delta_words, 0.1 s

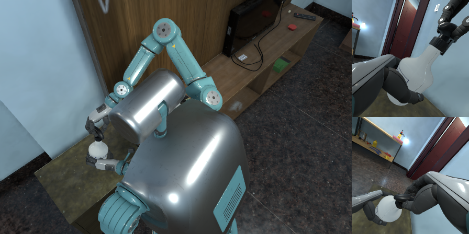R -321 941 580, -19 94 -29, -86 -30 -41, 15, tips 14 31 124, 24 57 125, 6 63 126. L -352 1078 552, -56 36 75, 83 30 47, 62, tips 16 -7 124, 21 -84 125, 4 -84 125. Base. Camera 1225, 1 82 58, 100 -1 0

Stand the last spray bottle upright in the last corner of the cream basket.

R right 2 away 2 tipnear 4 cw 21 tipright 6 close 14t507537482i495477489m499484493 L left 1 tipaway 1 ccw 5 tipleft 2 close 15t504462493i499526496m500514497
